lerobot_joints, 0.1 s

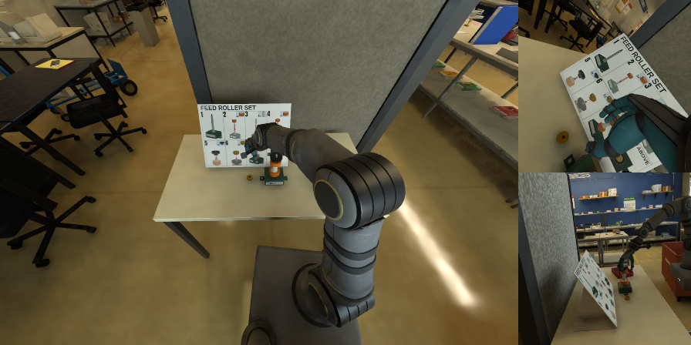R joints -28 16 -1 104 4 23 -6, 493 242 992, 0 0 -100, 87 50 0, 43, tips 13 12 105, 20 68 105, 5 68 105. Torso joints 545. Base. Camera 14 167 1510, 61 6 -79, 10 -100 0
{"j1.pos": -27.8, "j2.pos": 16.1, "j3.pos": -0.8, "j4.pos": 104.1, "j5.pos": 4.4, "j6.pos": 23.0, "j7.pos": -6.1, "grip.pos": 53, "thumb_x.pos": 12.9, "thumb_y.pos": 12.1, "thumb_z.pos": 104.5, "index_x.pos": 20.0, "index_y.pos": 67.5, "index_z.pos": 105.5, "middle_x.pos": 5.4, "middle_y.pos": 67.8, "middle_z.pos": 105.2, "t1.pos": 545.2, "forward.pos": 0.0, "left.pos": 0.0, "turn_left.pos": 0.0}

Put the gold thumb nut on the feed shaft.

{"j1.pos": -28.2, "j2.pos": 20.9, "j3.pos": 0.4, "j4.pos": 106.2, "j5.pos": 5.0, "j6.pos": 16.0, "j7.pos": -6.6, "grip.pos": 46, "thumb_x.pos": 12.9, "thumb_y.pos": 18.1, "thumb_z.pos": 103.5, "index_x.pos": 20.0, "index_y.pos": 64.5, "index_z.pos": 104.5, "middle_x.pos": 5.4, "middle_y.pos": 63.8, "middle_z.pos": 104.2, "t1.pos": 545.2, "forward.pos": 0.1, "left.pos": 0.1, "turn_left.pos": 0.0}
